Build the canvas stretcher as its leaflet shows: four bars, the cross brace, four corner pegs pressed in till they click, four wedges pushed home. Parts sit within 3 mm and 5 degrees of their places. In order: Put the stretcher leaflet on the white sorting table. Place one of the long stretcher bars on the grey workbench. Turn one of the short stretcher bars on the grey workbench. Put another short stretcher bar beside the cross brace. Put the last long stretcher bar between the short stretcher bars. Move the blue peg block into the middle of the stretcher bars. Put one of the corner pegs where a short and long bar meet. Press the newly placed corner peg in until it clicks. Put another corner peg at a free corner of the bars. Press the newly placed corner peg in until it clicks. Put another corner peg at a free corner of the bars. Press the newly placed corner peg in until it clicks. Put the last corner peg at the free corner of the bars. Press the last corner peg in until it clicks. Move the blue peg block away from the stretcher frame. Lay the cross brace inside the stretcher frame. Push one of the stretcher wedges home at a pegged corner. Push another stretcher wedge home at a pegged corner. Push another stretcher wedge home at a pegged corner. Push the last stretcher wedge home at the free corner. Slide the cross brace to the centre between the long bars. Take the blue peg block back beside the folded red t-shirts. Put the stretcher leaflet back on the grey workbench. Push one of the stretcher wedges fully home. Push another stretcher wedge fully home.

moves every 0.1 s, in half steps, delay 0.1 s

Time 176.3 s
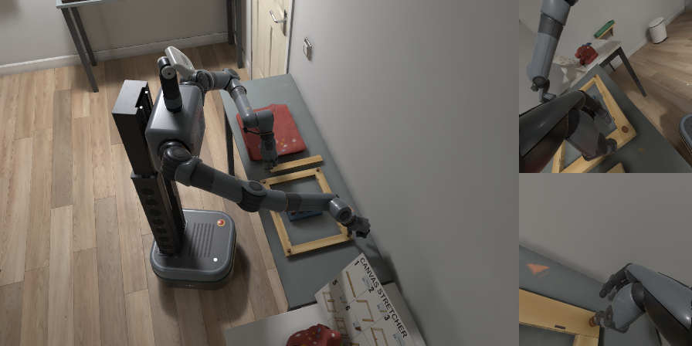C552 R607880467499600500600501501014t516525624i525567625m506544575r487540566e499803458 L515866543502600500474501597015t517475624i525432625m506456575r487460567e468829645

R496528502e497498493
R495526498
R498526495t502503500
R501526493
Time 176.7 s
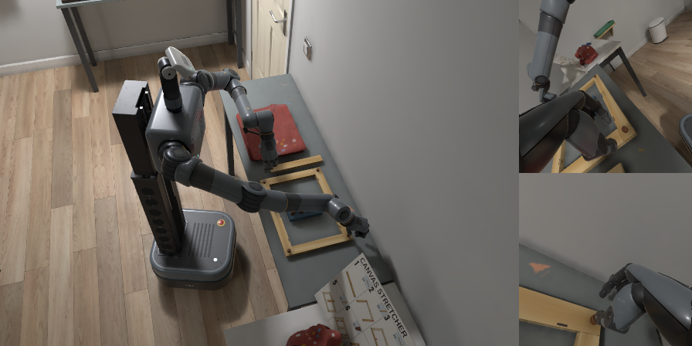C552 R606881467499600500600501501011t516528623i525567625m506544575r487540566e499801456 L515866543502600500474501597015t517475624i525432625m506456575r487460567e468829645

R504526494
R505526496
R504526498
R503524501
